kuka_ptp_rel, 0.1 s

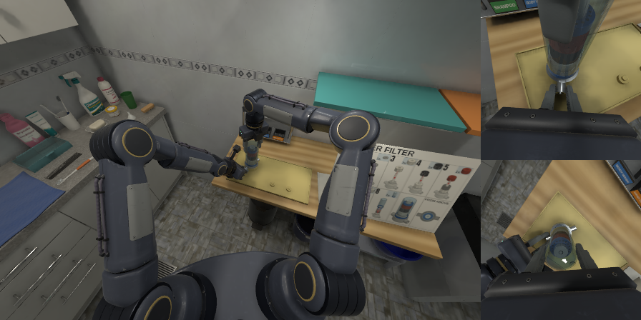R joints 8 50 40 71 -49 81 -163, 567 -126 143, 0 0 -100, 34 -94 0, 58. L joints -16 55 6 100 -32 -3 -7, 536 -86 27, 41 -54 -73, -80 -60 0, 21. Torso joints 520. Base. Camera 51 -10 680, 64 -8 -76, -12 -99 0

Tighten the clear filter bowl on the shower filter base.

R: PTP_REL {A1 0.05, A2 0.11, A3 -0.04, A4 -0.02, A5 0.00, A6 -0.08, A7 -0.02}
R: GRIP(48.2)
L: GRIP(0.0)
